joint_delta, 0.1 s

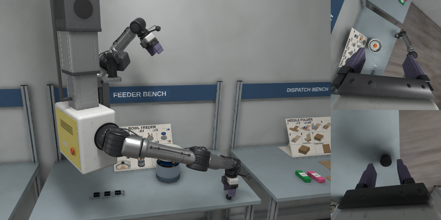R joints 73 36 -101 45 96 -66 -141, 645 -410 52, 0 0 -100, -49 -87 0, 52. L joints 135 18 -71 70 105 -100 51, 470 45 803, 50 -32 -80, -27 -94 20, 94. Torso joints 447. Base. Camera -470 -1156 922, 62 73 -29, 77 -64 2

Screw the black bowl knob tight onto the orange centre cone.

R481482508462503509480500 B500500500
